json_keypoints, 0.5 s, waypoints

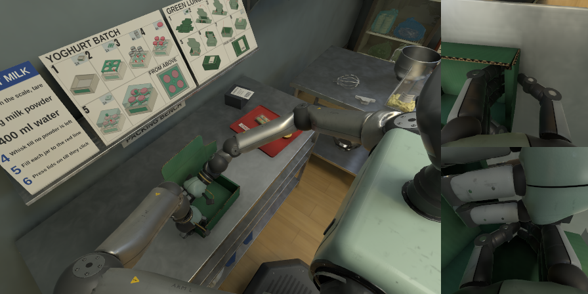R 567 136 91, 16 87 -46, 7 46 89, 0, tips 0 1 139, 23 11 146, 0 14 148, -23 11 147. L 491 128 32, 0 -16 -99, 1 99 -16, 6, tips 0 13 143, 23 -11 145, 0 -11 145, -23 -11 145. Base. Camera 174 314 886, 44 -49 -76, -77 -63 -4
{"right": {"points": [547.8, 31.9, 146.4, 566.8, 131.7, 81.8, 568.2, 140.9, 99.6], "thumb": [0.0, 1.2, 139.0], "index": [23.0, 11.2, 146.4], "middle": [0.0, 14.0, 147.5], "ring": [-23.0, 11.2, 146.9]}, "left": {"points": [491.4, 146.5, 150.9, 491.2, 140.7, 30.3, 490.8, 115.0, 34.3], "thumb": [0.0, 12.7, 143.1], "index": [23.0, -11.2, 145.3], "middle": [0.0, -11.0, 145.0], "ring": [-23.0, -10.6, 145.2]}, "base": [0.0, 0.0, 0.000]}

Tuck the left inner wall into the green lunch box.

{"right": {"points": [548.2, 30.8, 133.4, 565.1, 121.3, 51.3, 569.8, 148.1, 101.8], "thumb": [0.0, -43.6, 149.2], "index": [23.0, 11.3, 147.1], "middle": [0.0, 11.4, 147.0], "ring": [-23.0, 11.3, 147.0]}, "left": {"points": [492.6, 146.6, 150.3, 492.1, 137.6, 30.3, 491.8, 117.9, 33.4], "thumb": [0.0, 9.9, 142.3], "index": [23.0, -8.2, 144.3], "middle": [0.0, -8.9, 145.0], "ring": [-23.0, -9.0, 144.7]}, "base": [0.1, 0.0, 0.000]}
